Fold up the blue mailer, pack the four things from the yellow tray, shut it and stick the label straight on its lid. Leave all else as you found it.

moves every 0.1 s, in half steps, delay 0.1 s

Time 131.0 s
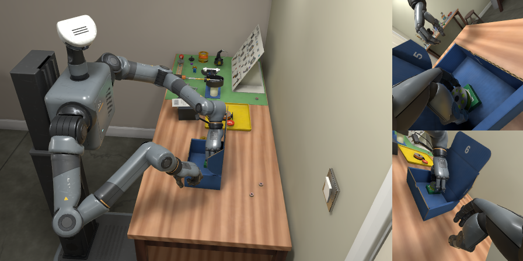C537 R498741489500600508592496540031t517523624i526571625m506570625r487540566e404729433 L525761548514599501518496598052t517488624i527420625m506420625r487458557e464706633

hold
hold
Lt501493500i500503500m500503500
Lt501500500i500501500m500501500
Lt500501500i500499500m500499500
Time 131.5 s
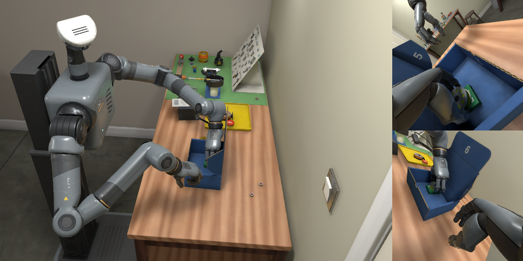C537 R498741489500600508592496540031t517523624i526571625m506570625r487540566e404729433 L524761548514599501518496598053t517489624i527419625m506419625r487458557e464706633

Lt500501500i500498500m500498500
Lt499501500i500497500m500497500
Lt500502500i500497500m500497500
Lt500504500i500496500m500496500r500501504
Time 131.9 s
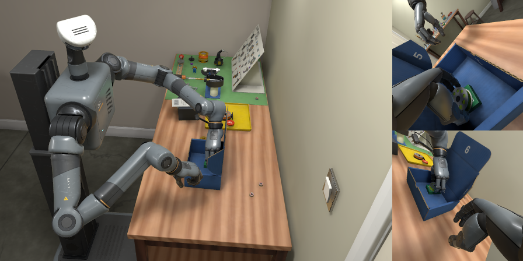C537 R498741489500600508592496540031t517523624i526571625m506570625r487540566e404729433 L524761548514599501518496598057t517491624i527417625m506417625r487458557e464706633

Lt500503500r500501505
Lr500502506
Li500499500r500501505
Lr500500504
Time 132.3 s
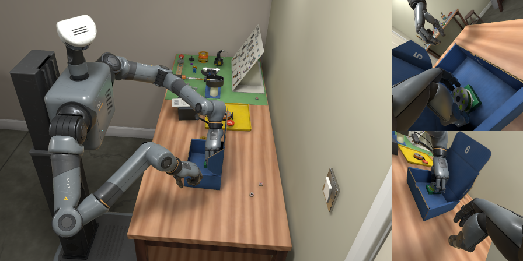C537 R498741489500600508592496540031t517523624i526571625m506570625r487540566e404729433 L524761548514599501518496598064t517494624i527414625m506413625r487460563e464706633

Lr500500503
L500496500
L500488500r500500501
L500476500
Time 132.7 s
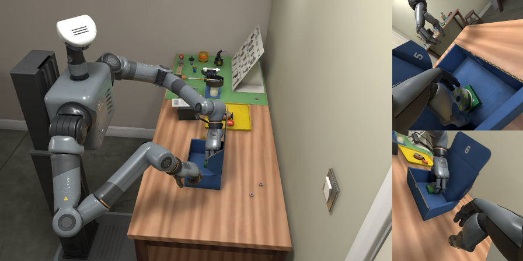C537 R498741489500600508592496540031t517523624i526571625m506570625r487540566e404729433 L525759548514599501518496598064t517494624i527413625m506413625r487460566e464706633

L500466500
L491456502
L476448503
L471448510500494500500
